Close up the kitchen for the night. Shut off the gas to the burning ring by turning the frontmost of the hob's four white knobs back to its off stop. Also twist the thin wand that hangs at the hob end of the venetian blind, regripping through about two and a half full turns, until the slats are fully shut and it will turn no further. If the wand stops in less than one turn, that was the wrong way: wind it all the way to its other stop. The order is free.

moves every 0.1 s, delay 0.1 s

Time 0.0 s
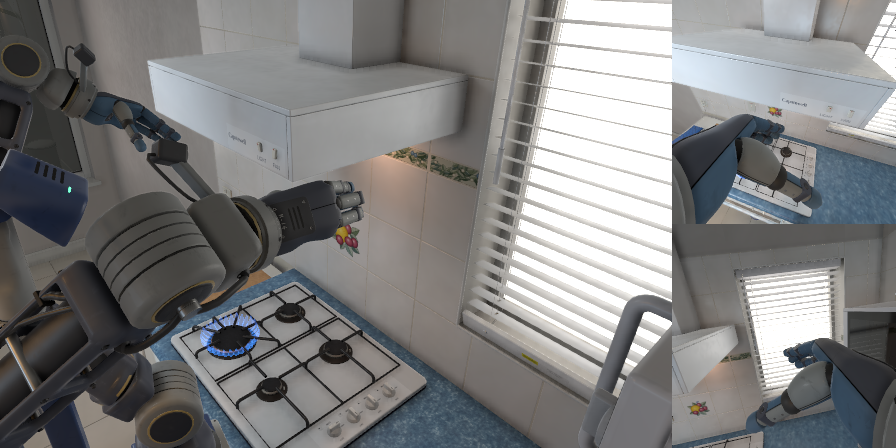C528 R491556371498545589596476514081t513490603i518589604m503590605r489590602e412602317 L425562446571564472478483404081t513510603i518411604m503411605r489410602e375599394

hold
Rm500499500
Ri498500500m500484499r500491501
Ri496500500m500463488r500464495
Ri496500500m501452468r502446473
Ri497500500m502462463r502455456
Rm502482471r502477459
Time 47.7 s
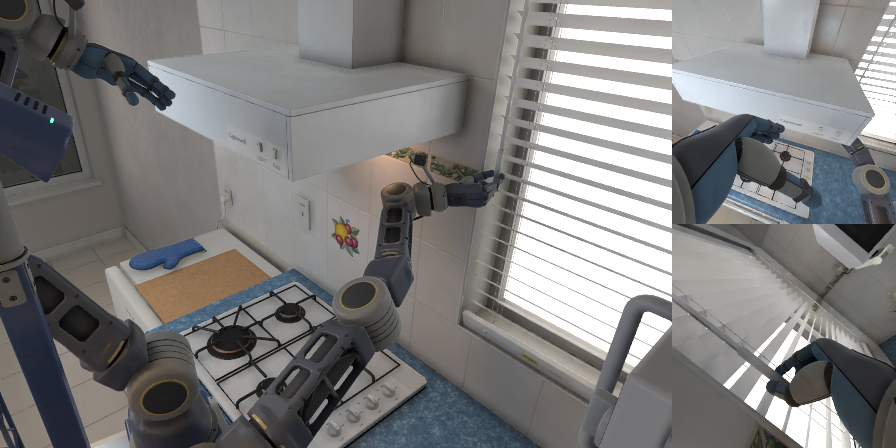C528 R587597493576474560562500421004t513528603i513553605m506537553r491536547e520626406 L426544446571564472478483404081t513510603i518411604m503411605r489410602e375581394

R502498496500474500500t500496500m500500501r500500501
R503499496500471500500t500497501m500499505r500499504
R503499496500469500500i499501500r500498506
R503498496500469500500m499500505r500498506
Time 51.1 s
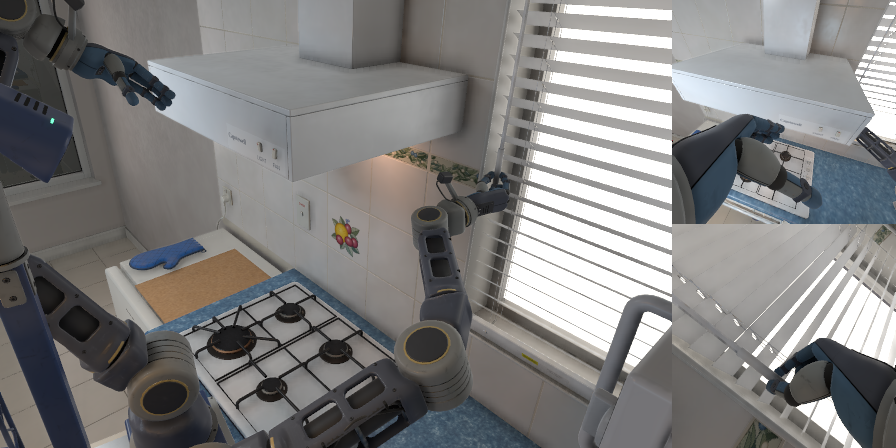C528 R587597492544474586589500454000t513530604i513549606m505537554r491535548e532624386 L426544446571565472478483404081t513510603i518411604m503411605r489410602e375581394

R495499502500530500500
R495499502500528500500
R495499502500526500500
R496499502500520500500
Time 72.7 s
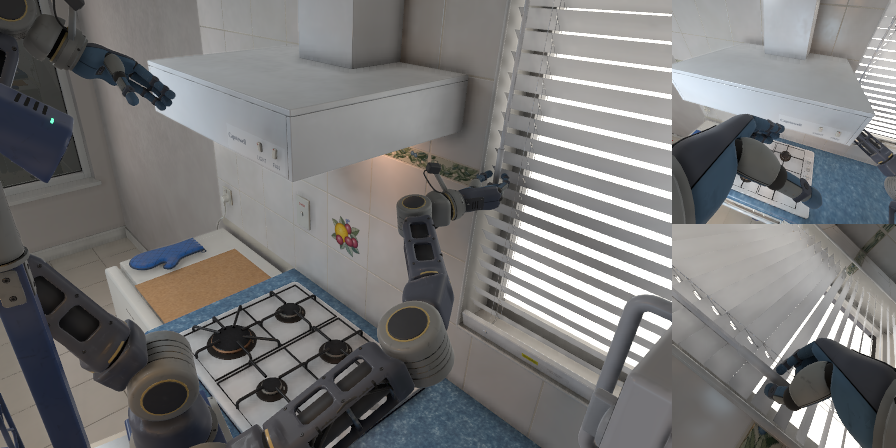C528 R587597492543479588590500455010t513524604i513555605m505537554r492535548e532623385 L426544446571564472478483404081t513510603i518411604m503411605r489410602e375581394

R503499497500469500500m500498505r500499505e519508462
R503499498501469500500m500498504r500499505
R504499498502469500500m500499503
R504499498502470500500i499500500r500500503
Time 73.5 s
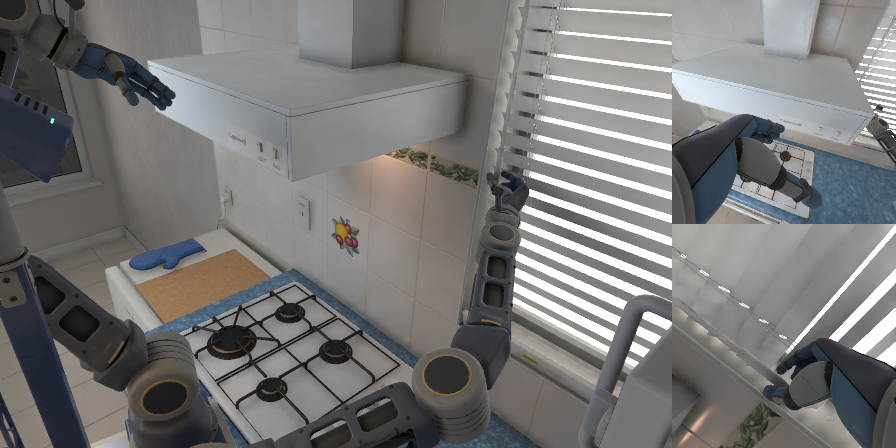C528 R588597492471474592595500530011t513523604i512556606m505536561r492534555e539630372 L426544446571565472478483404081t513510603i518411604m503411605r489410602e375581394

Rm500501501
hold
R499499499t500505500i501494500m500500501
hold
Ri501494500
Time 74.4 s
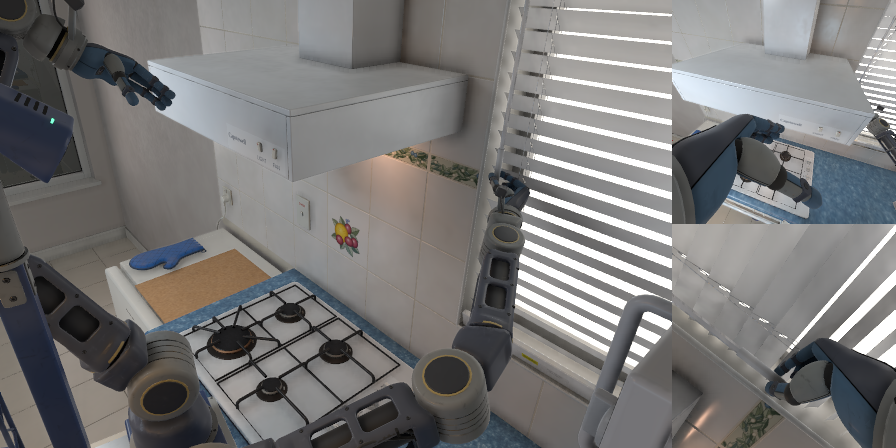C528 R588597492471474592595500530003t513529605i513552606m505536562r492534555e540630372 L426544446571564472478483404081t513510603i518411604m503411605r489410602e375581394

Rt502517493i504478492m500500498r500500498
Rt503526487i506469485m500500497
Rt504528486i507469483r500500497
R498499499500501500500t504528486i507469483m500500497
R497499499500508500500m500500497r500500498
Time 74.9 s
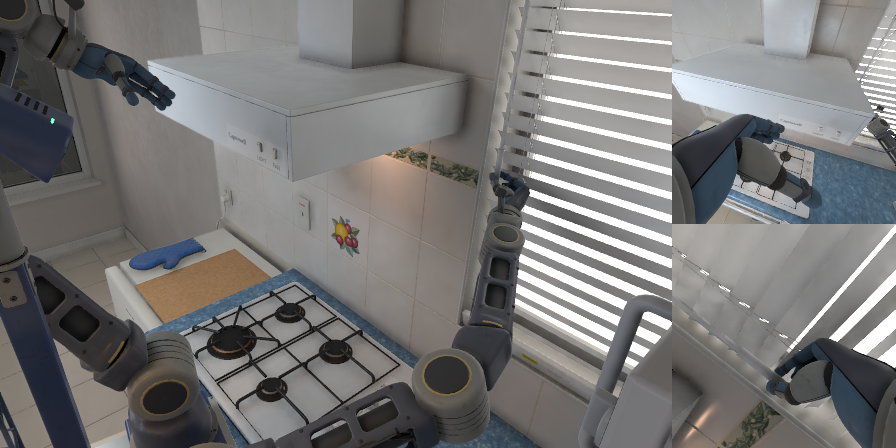C528 R588597492471474592595500530000t513530604i513549606m505536560r492534553e540630372 L426544446571564472478483404081t513510603i518411604m503411605r489410602e375581394

R496499499500516500500r500500498
R495499499499523499500m500500497r500500498
R494499499499528499500
R493499500500530500500t503529485m500500497r500500498
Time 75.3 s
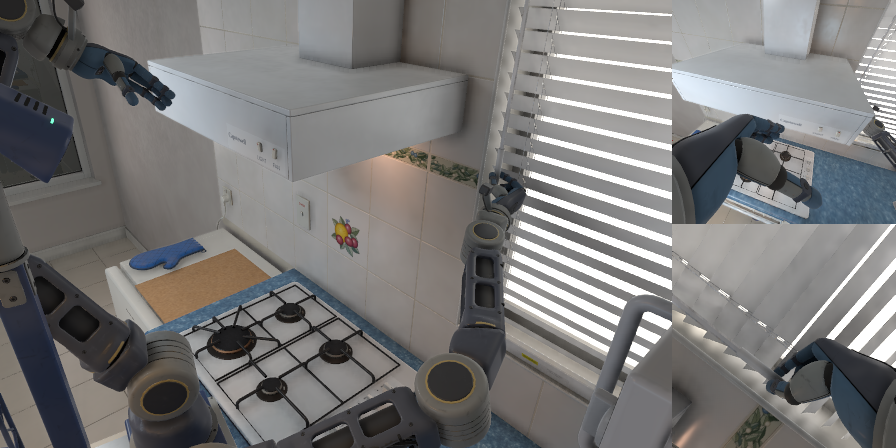C528 R588597492496475597600500504000t513530604i513549606m505537556r492534551e540631372 L425544446571564472478483404081t513510603i518411604m503411605r489410602e375581394

R493499500501530500500e490497526
R494499501501530500500e486497534
R494499502500530500500m500501498r500501498e481496540
R494499502500530500500e476497545
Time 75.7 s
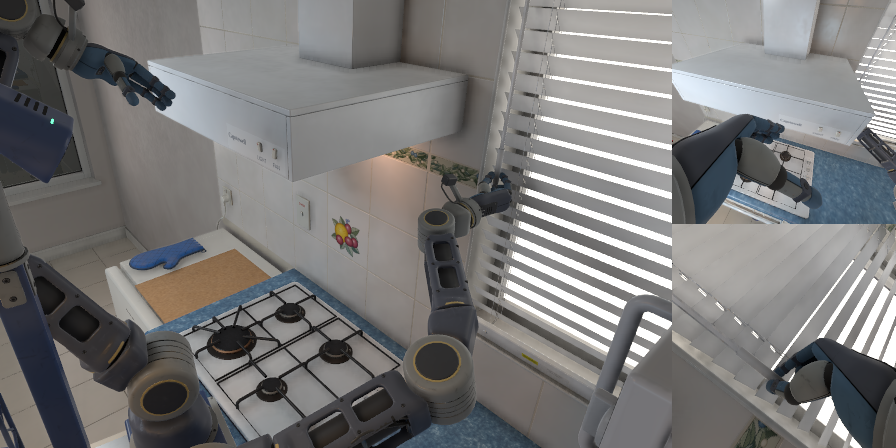C528 R587597492538474589592500460000t513530604i513549606m505537554r492534549e534629386 L426544446571565472478483404081t513510603i518411604m503411605r489410602e375581394

R495499502500530500500
R495499502500529500500
R496499502500527500500t503528486r500501499
R497499502500522500500
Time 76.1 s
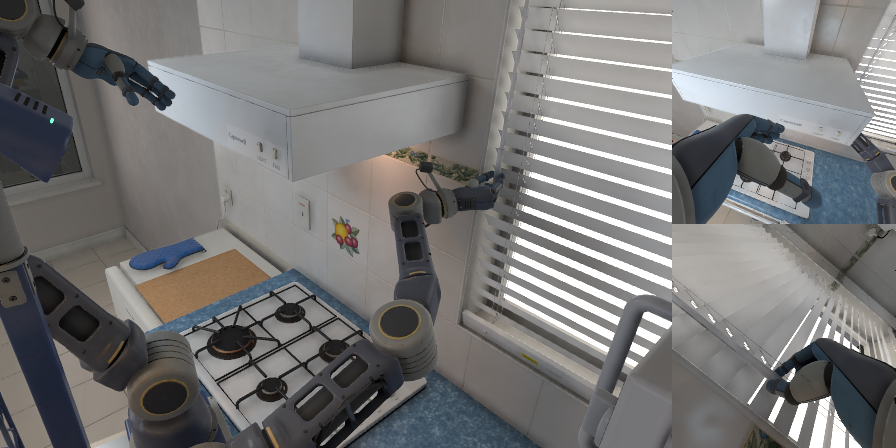C528 R587597492572474565567500426001t513530604i513549606m505538553r492535548e520629407 L426544446571565472478483404081t513510603i518411604m503411605r489410602e375581394

R497499502500516500500
R497499500500512500500
R498499499500507500500
R498499499
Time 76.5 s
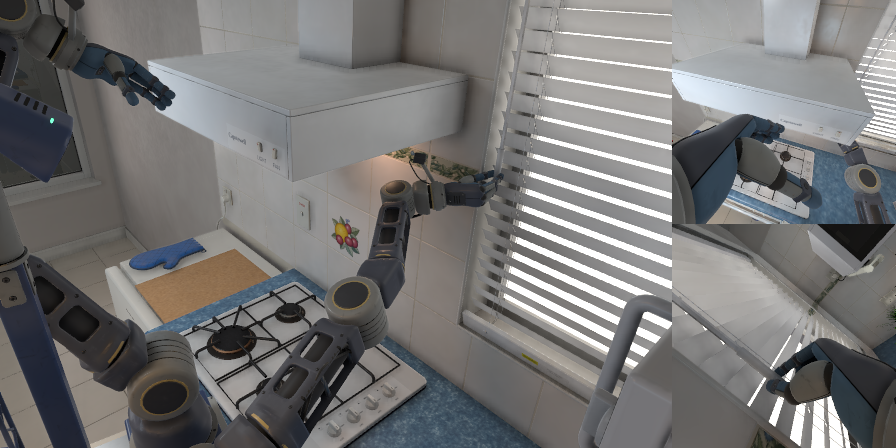C528 R587597493585474547548500412001t513530604i513549606m505538553r492536547e503632423 L426544446571565472478483404081t513510603i518411604m503411605r489410602e375581394

hold
hold
R499499499501496498500t501515494i503483493
R500499498502491497500t500499500i500499500
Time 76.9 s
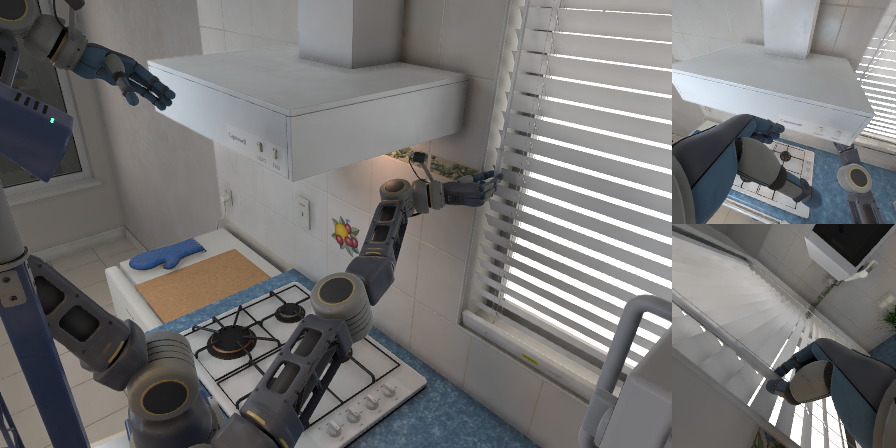C528 R587597493585474546548500412000t513530604i513549606m505538553r492536547e506632421 L425544446571564472478483404081t513510603i518411604m503411605r489410602e375581394

R501499497502486498500t500498500i500502500
R501499497501482499500t500496500i499504500
R501499497501478499500t500493500i499507499m500500502r500499502
R501498496501474499500t500493500i500506499m500497504r500499504e538500452
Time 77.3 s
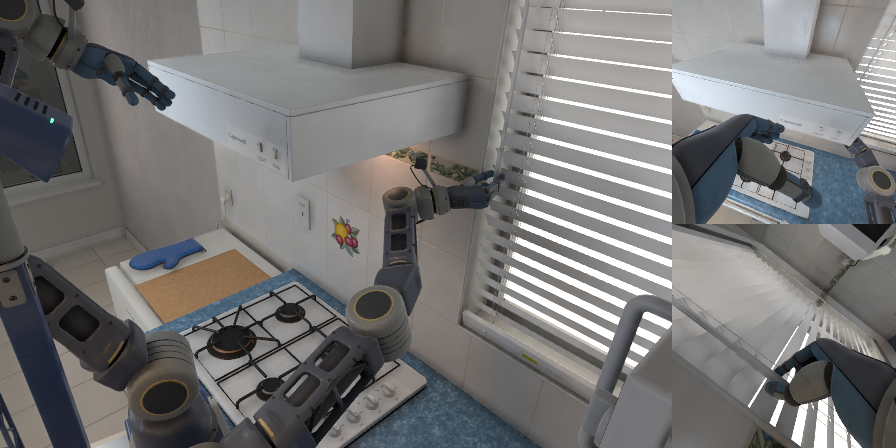C528 R587597493571471564567500425005t513527604i513553606m505538553r492536547e524629403 L425544446571564472478483404081t513510603i518411604m503411605r489410602e375581394

R502498496501471499500t500496500i500503499m500500505r500499504
R503499496500470499500t500499500m500498505r500499505
R503499497500470500500i500499500m500501506r500499505
R503499497499470500500
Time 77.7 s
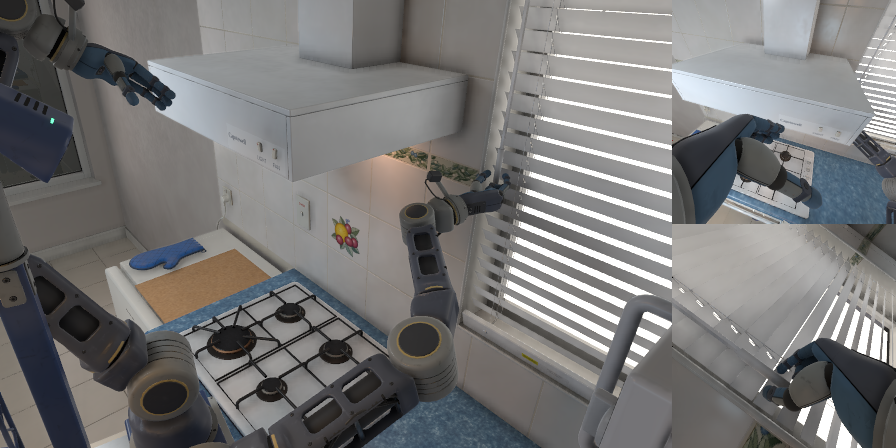C528 R587597492538469587591500460012t513522604i513557605m506536558r492534552e536630382 L426544446571564472478483404081t513510603i518411604m503411605r489410602e375581394

R503499498499470500500
R503498498498470500500r500500501
R503498499497470500500
R503498499497473499500
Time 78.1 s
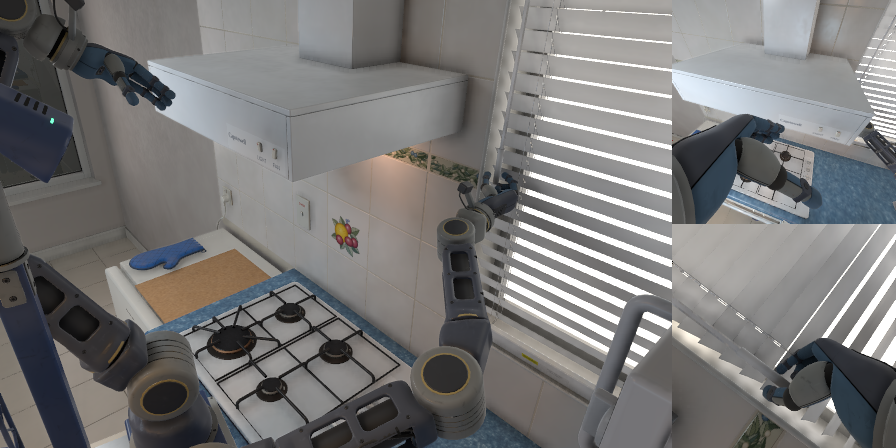C528 R588597492497472596600500503012t513522604i513556605m506537562r492534555e540631371 L426544446571564472478483404081t513510603i518411604m503411605r489410602e375581394

R502498499498479499500
R499498499499488499500
R498499499
hold
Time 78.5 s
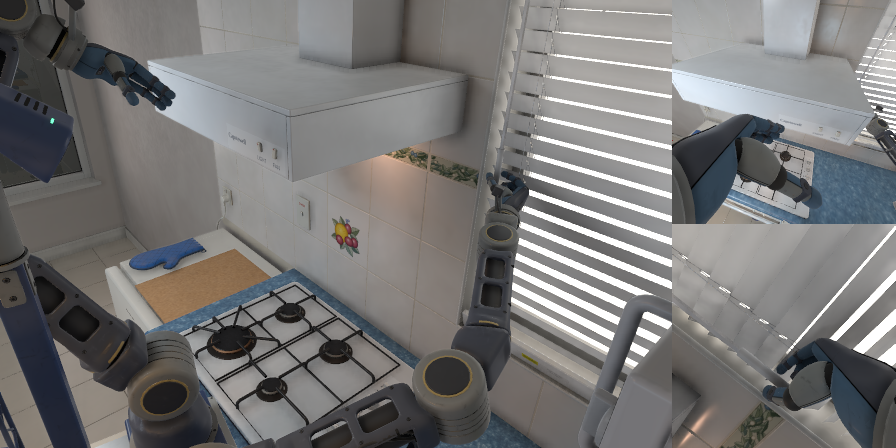C528 R588597492473474593596499528012t513522604i513556605m506537562r492534555e540630372 L426544446571564472478483404081t513510603i518411604m503411605r489410602e375581394

hold
Rt500505500i500496500
hold
Ri500496500
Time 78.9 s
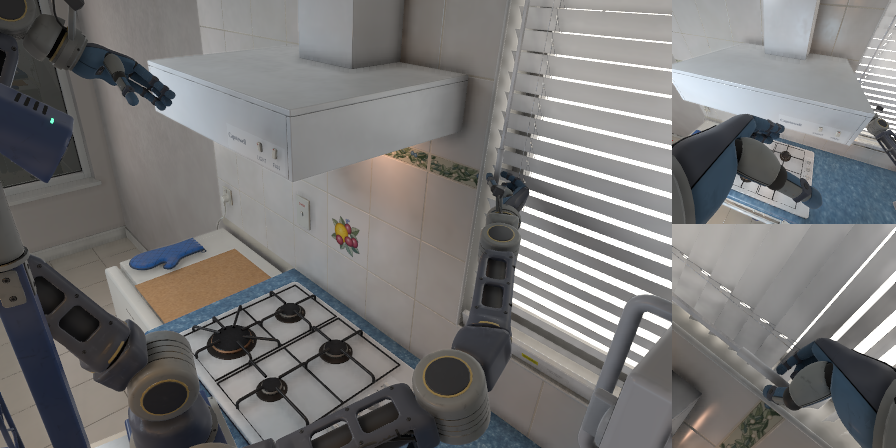C528 R588597492473474593596499528008t513525604i513554605m506537562r492534555e540630372 L426544446571564472478483404081t513510603i518411604m503411605r489410602e375581394

Rt500504500i501495500
Rt500504500
Ri500499500
Rt499500500i500498500
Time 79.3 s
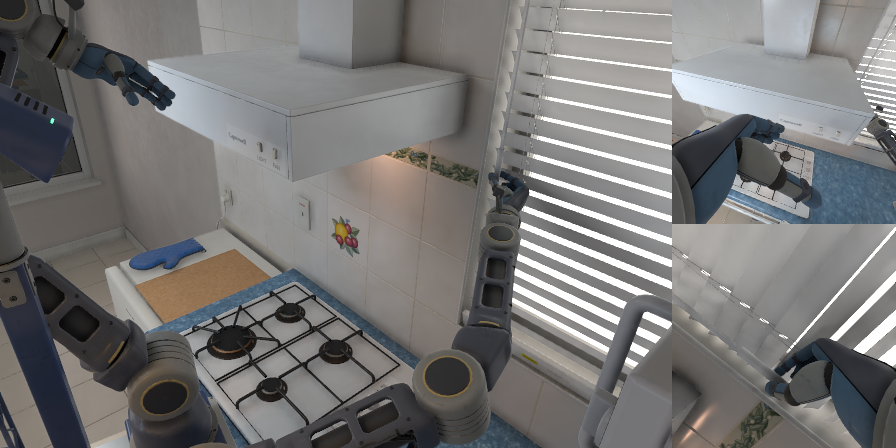C528 R588597492473474593596499528003t513529604i513551606m506537562r492534555e540630372 L426544446571564472478483404081t513510603i518411604m503411605r489410602e375581394

Rt501512496i502487495m500500499r500500499
Rt502522490i504476489m500500497r500500497
Rt504529486i506470484
R498499499500501500500m500500497
R498499499500508500500m500500497r500500498
R496499499500515500500r500500498
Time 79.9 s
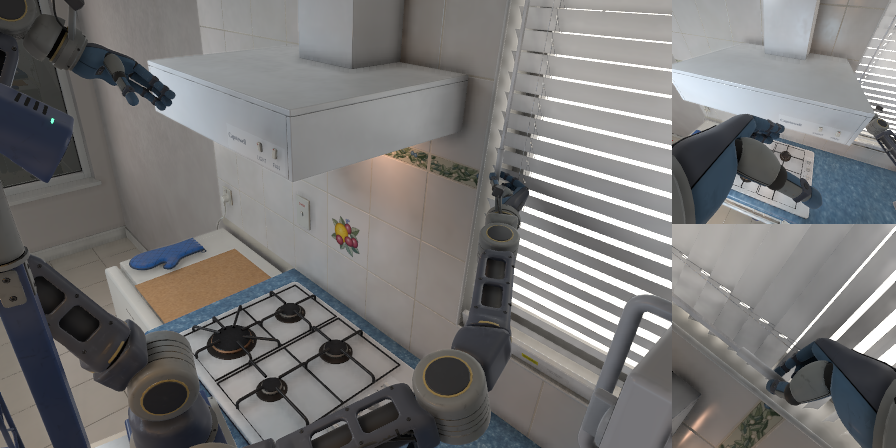C528 R588597492477474594597500523000t513530604i513549605m506537558r492534552e540630371 L426544446571564472478483404081t513510603i518411604m503411605r489410602e375581394

R495499499500522500500t503528486m500500497r500500498
R494499499500527500500
R493499499500529500500m500500498r500500498e492492517
R494499500500529500500m500500498e489493526
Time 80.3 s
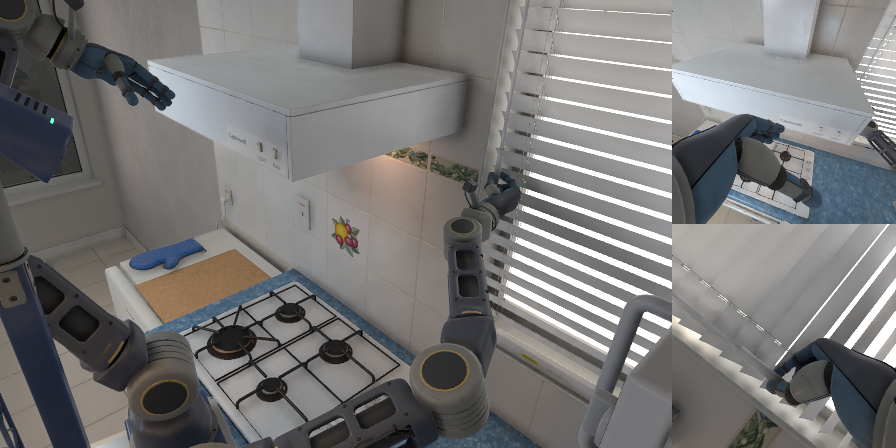C528 R588597492513474596599500486000t513530604i513549605m506537555r492534550e538627374 L426544446571565472478483404081t513510603i518411604m503411605r489410602e375581394

R494499501500529500500e485494533
R494499501500529500500m500500498r500501498e482496539
R495499502500529500500
R495499502500529500500
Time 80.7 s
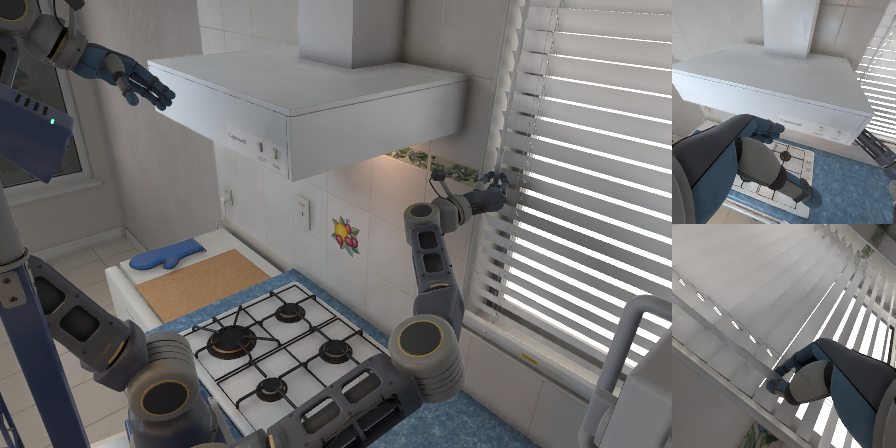C528 R587597492552474582584500446000t513530604i513549605m506537553r492535548e531625390 L426544446571565472478483404081t513510603i518411604m503411605r489410602e375581394

R496499502500529500500
R496499502500528500500t503527486m500501499r500501500
R497499502500523500500
R498499502500517500500
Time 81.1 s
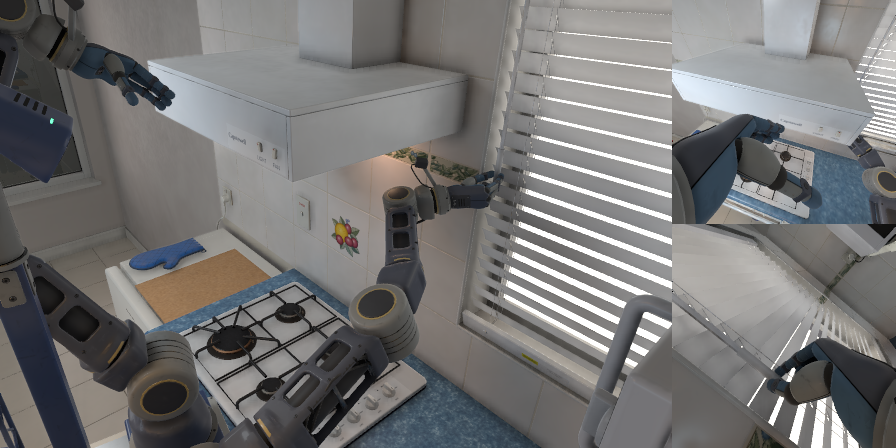C528 R586597492579474556557500418000t513532603i513550605m506538552r492535547e515628412 L425544446571564472478483404081t513510603i518411604m503411605r489410602e375581394

R499499500500510500500t503525487
R500499499500504500500
hold
Rt502522490i505474486
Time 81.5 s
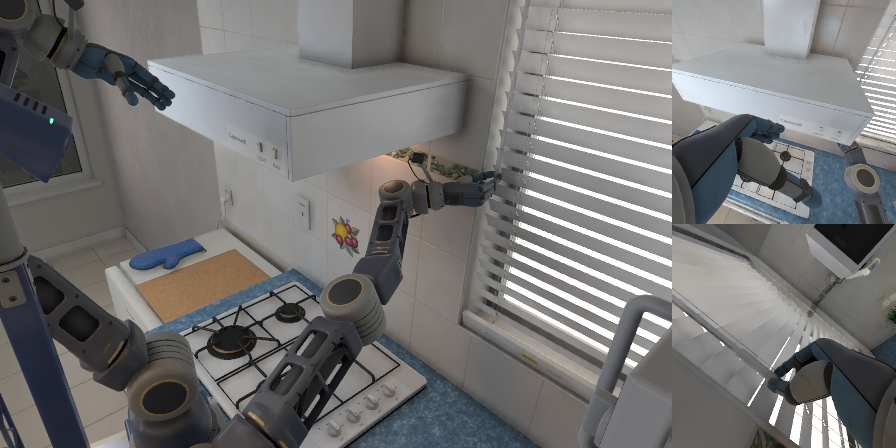C528 R586597492584474548549500413000t513533603i513549605m506538552r492536547e507630419 L425544446571564472478483404081t513510603i518411604m503411605r489410602e375581394

Rt502515494i504481491m500500501
Rt500505499i501493498m500500501
R503500501t500497501i500503501m500500499
R503500501500500500500t500495501i499505501m500500499
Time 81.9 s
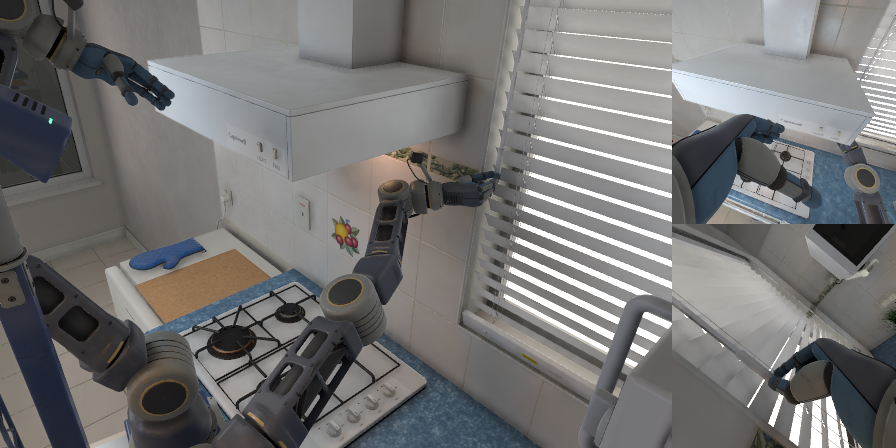C528 R585597492584474548549500413000t513534603i513548605m506538553r492536547e507630419 L425544446571564472478483404081t513510603i518411604m503411605r489410602e375581394

Rt500493500i500506500
R501500500t499481501i499516500m500500502r500499503
R498500498t499479500i500518499m500499506r500499504
R492501494500499500500t499484501i499512500m500497507r500499505
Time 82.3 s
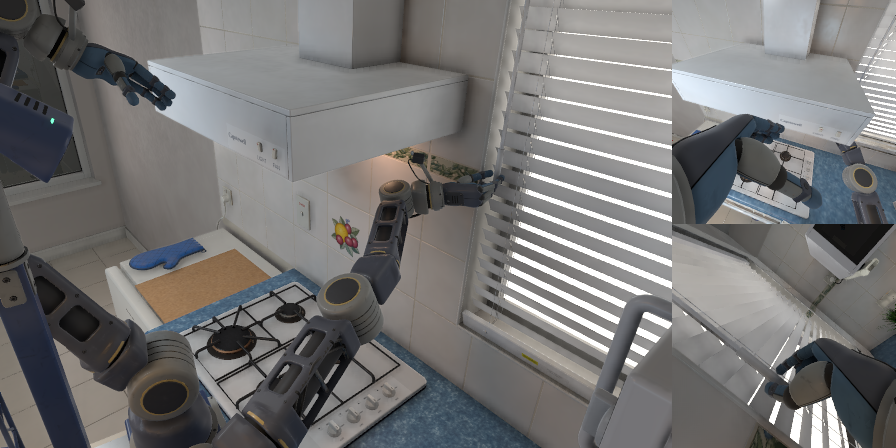C528 R586597492584474547549500413019t513519604i513563605m506538554r492535549e507630420 L426544446571564472478483404081t513510603i518411604m503411605r489410602e375581394

R486503489500498500500t500494500i500503500m499499507r500499505
R482505485499495501500m499500505r500499504
R481506483498492502500
R480507481498491503500m500500502e530491460
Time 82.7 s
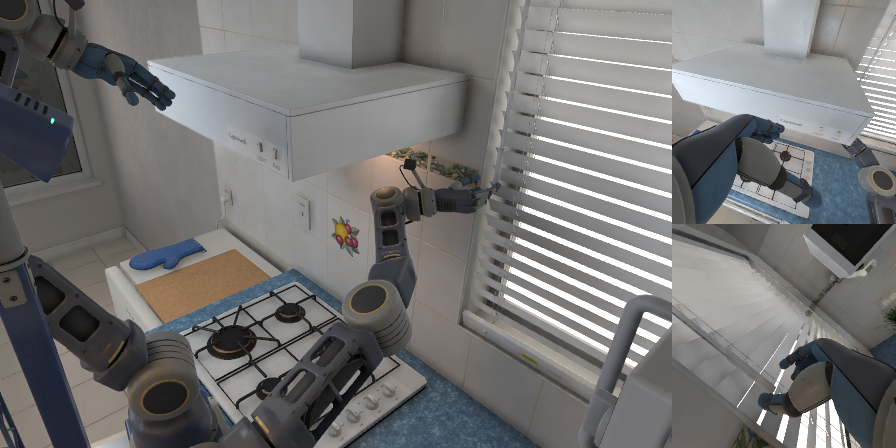C528 R579600487581476554555499416026t513512604i513566605m505537561r492534555e520625405 L426544446571564472478483404081t513510603i518411604m503411605r489410602e375581394

R478510478497489503500r500500501e529493458
R476513472497486504500e529493450
R476514468497485504500e526494448
R480514469497486503500e521497453
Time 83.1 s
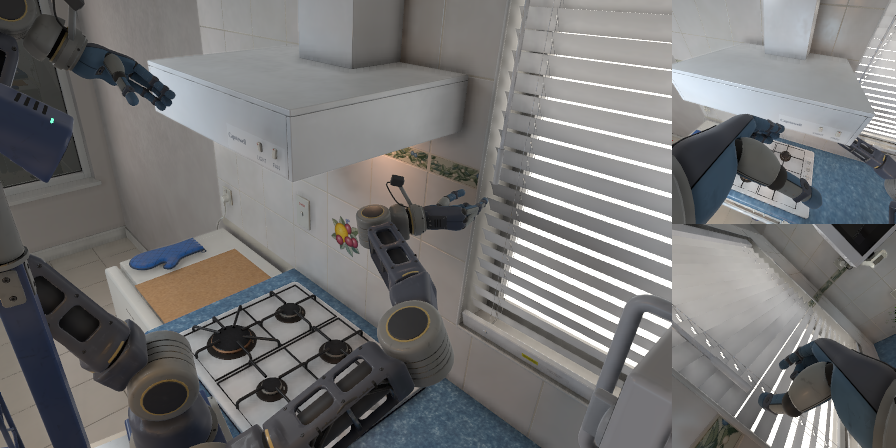C528 R569606476571483569570499428026t513513604i513566605m505536562r492534555e532622384 L426544446571564472478483404081t513510603i518411604m503411605r489410602e375581394

R485511477498489502500e515500464
R492506489
R497501497499499501500
hold
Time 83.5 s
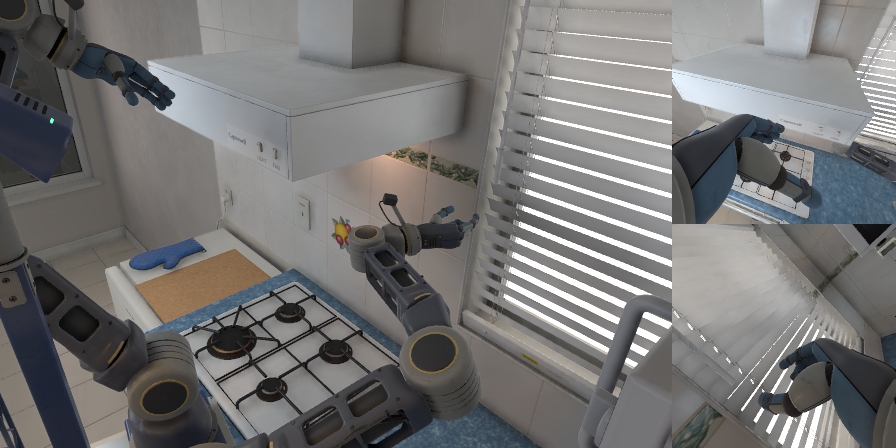C528 R565609471564486576576500435026t513513604i513566605m505536562r492534555e536622375 L426544446571564472478483404081t513510603i518411604m503411605r489410602e375581394

R499498499500500500500
hold
hold
hold
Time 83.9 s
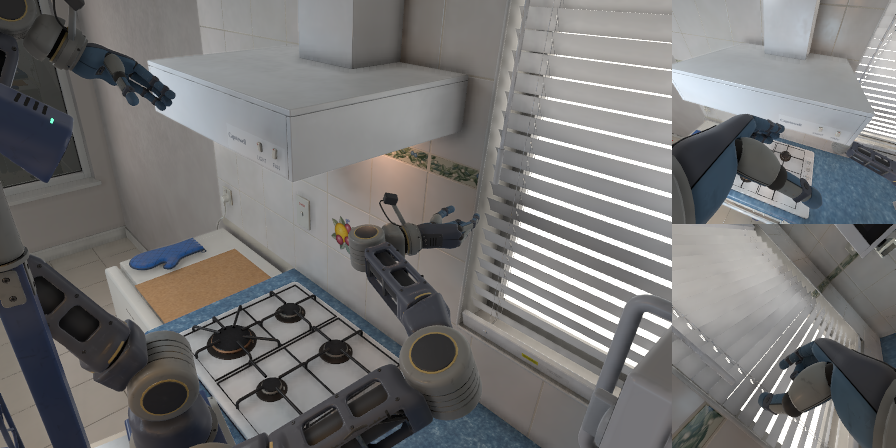C528 R565609471564486576576500435026t513513604i513566605m505536562r492534555e536622375 L426544446571564472478483404081t513510603i518411604m503411605r489410602e375581394

hold
hold
hold
hold
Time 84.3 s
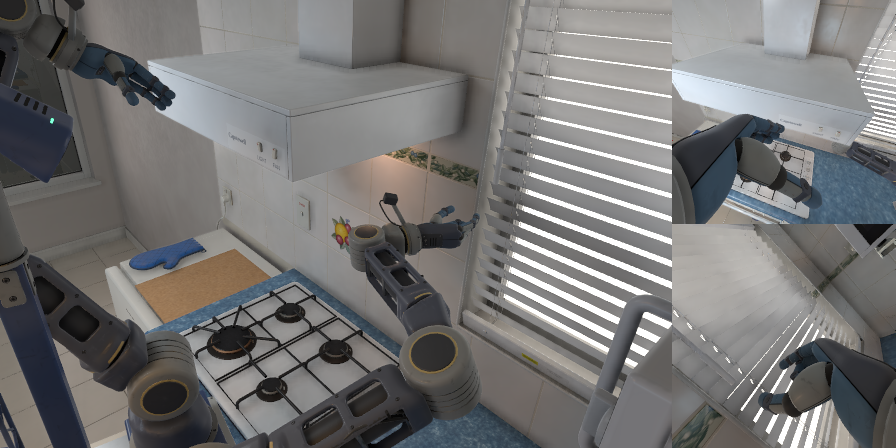C528 R565609471564486576576500435026t513513604i513566605m505536562r492534555e536622375 L426544446571564472478483404081t513510603i518411604m503411605r489410602e375581394

done
